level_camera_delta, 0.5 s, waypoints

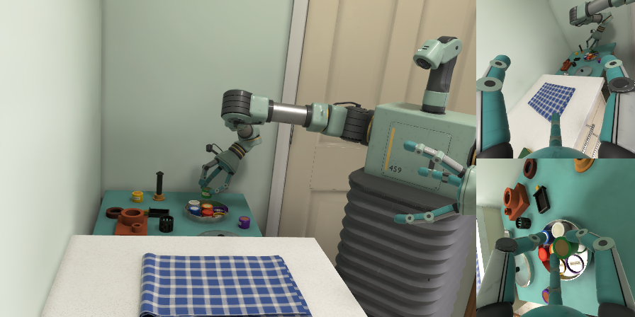R -57 569 1495, -58 69 -42, 56 72 41, 38, tips 0 -25 145, 25 12 146, -25 13 146. L 369 271 850, -80 8 60, 60 3 80, 142, tips 0 82 147, 71 -41 147, -71 -41 147. Base. Camera 1455, 3 29 96, 100 -9 0

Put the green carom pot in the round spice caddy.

R501514500500499500485t500499500i495499498m505499499 L500500500500500500500
